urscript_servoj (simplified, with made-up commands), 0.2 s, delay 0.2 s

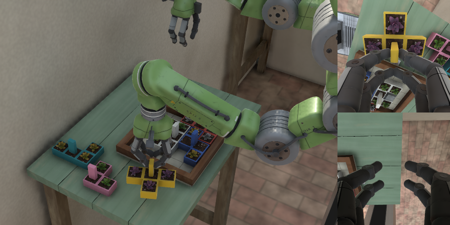R joints 10 -11 82 38 126 140 -142, 513 -273 181, 0 0 -100, -20 -98 0, 36, tips 19 -26 147, 18 26 146, -18 26 147, -18 -26 146. L joints 3 -18 50 83 112 156 -58, 443 220 123, 0 1 -100, 97 22 0, 6, tips 18 12 146, 18 -10 146, -18 -5 145, -18 5 145. Torso joints 819. Base. Camera 162 1021 1005, 22 -73 -65, -95 -31 3
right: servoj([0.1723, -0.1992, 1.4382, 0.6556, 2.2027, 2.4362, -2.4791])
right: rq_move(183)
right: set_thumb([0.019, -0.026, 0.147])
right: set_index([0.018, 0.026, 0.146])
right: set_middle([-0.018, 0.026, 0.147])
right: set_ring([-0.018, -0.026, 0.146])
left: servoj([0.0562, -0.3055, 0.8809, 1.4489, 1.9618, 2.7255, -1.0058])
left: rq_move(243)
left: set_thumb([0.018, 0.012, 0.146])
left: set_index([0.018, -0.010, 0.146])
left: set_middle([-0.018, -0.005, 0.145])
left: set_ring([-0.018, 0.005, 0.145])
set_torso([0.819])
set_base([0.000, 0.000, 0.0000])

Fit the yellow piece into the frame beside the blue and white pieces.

right: set_ring([-0.018, -0.025, 0.146])
left: servoj([-0.0068, -0.2610, 0.7819, 1.5320, 1.8065, 2.8869, -0.4051])
left: rq_move(255)
left: set_thumb([0.018, -0.005, 0.138])
left: set_index([0.018, 0.014, 0.133])
left: set_middle([-0.018, 0.016, 0.133])
left: set_ring([-0.018, -0.015, 0.133])
set_base([0.000, 0.000, 0.0001])
